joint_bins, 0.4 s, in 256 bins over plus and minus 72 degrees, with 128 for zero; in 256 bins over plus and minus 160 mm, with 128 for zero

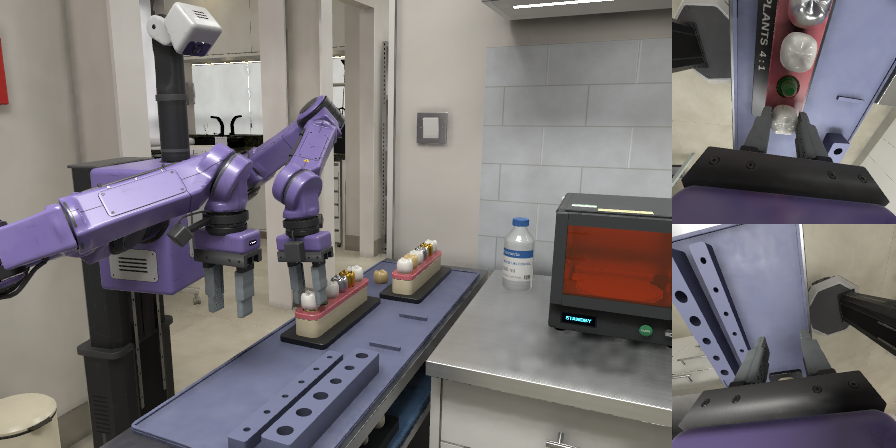R joints 150 91 50 140 -28 -130 19, 320 -301 138, 0 0 -100, -98 18 0, 45. L joints 126 -1 68 98 -40 -77 9, 385 -103 91, 11 -2 -99, 98 -18 11, 35. Torso joints 749. Base. Camera 716 -1052 445, -28 94 -21, 96 28 -1

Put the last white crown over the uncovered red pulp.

128 128 128 128 128 128 128 122 123 127 128 121 137 122 123 68 128 128 128 128
